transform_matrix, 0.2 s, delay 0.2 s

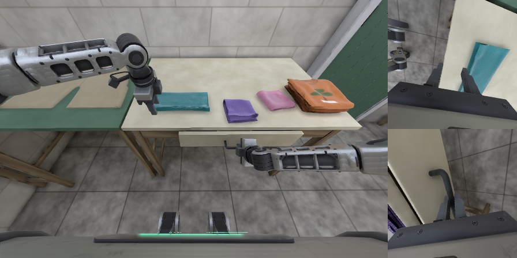R 431 -221 690, 65 1 -76, -76 -1 -65, 12. L 491 151 898, 14 0 -99, 99 1 14, 44. Base. Head 0 52. Camera 116 0 1238, 61 0 -79, 0 -100 0
right matrix: 0.011 -0.757 0.653 0.431 -1.000 -0.010 0.005 -0.221 0.002 -0.653 -0.758 0.690; gripper: 0.012
left matrix: -0.009 0.990 0.139 0.491 1.000 0.010 -0.004 0.151 -0.006 0.139 -0.990 0.898; gripper: 0.044
base: 0.000 0.000 0.000
head: 0.001 0.907

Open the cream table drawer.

right matrix: 0.011 -0.767 0.641 0.379 -1.000 -0.004 0.012 -0.221 -0.006 -0.641 -0.767 0.690; gripper: 0.000
left matrix: -0.009 0.990 0.140 0.491 1.000 0.010 -0.005 0.151 -0.006 0.140 -0.990 0.898
